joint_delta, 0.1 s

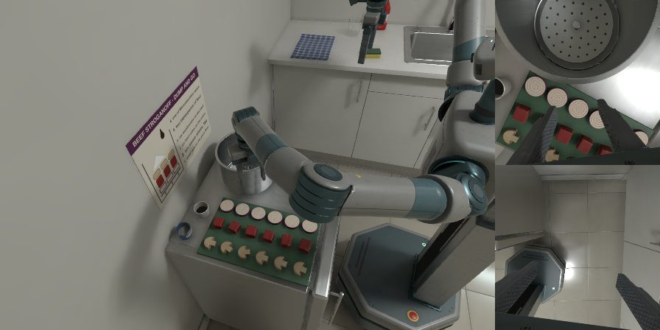R joints -15 131 39 109 -47 93 -140, 450 -355 343, 0 0 -100, 0 -100 0, 128. L joints 124 41 -124 91 -65 81 -4, 641 311 161, 0 0 -100, -69 -72 0, 66. Torso joints 620. Base. Camera 282 869 939, 38 -57 -73, -88 -48 -9

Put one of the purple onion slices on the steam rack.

R500500500501499499500500 L464556494563441464634500 B500500500
